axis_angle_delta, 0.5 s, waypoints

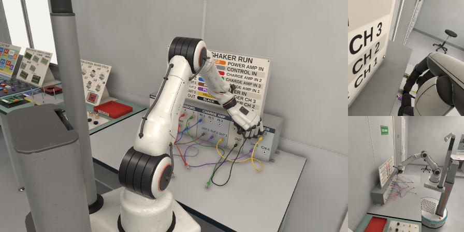R 715 169 117, 27 6 -96, 30 -95 3, 0, tips 23 54 154, 27 81 156, 9 64 89, -15 60 80, -31 59 72. Base. Camera -213 -495 705, 53 74 -41, 82 -58 3

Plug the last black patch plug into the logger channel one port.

position: 0.8 0.4 0.2; rotation: -0.07 -0.44 0.90 0.5; thumb: 0.5 2.0 -1.1; index: 0.3 -2.0 -1.1; middle: 0.0 0.0 0.0; ring: 0.0 0.0 0.0; little: 0.1 -0.1 0.1
base: 0.0 0.0 0.0
